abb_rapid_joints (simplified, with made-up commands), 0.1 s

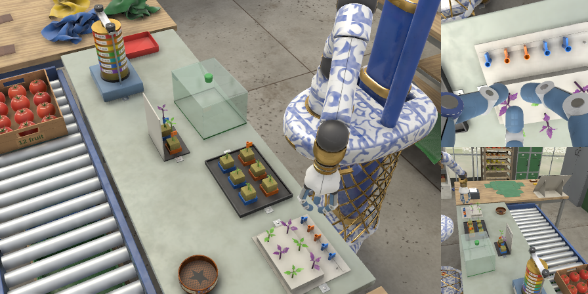R joints -51 26 -2 109 1 46 0, 341 331 141, 0 0 -100, 66 75 0, 16, tips 0 -16 147, 14 8 147, -14 8 147. Torso joints 544. Base. Camera 909 907 1105, -32 -64 -70, -90 44 0
MoveAbsJ [-51.2,25.6,-2.0,108.8,1.2,45.9,0.2], v10, fine, tool0;
g_MoveTo 15.6;
Set_thumb [0.0,-15.6,146.7];
Set_index [13.7,7.6,146.7];
Set_middle [-14.0,8.1,146.7];
Set_torso [543.9];
Set_base [0.0,0.0,0.0];

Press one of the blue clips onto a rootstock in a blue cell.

MoveAbsJ [-55.5,32.8,-2.3,101.4,1.8,45.5,6.0], v300, fine, tool0;
g_MoveTo 15.5;
Set_index [13.5,7.6,146.8];
Set_middle [-13.5,7.7,146.6];
